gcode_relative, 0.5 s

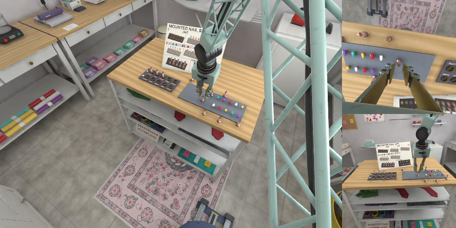R 729 430 76, 24 0 -97, 0 100 0, 30. Camera 44 249 777, 52 31 -80, 51 -86 0

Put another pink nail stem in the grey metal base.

G91 G1 X0.5 Y0.6 Z-22.1
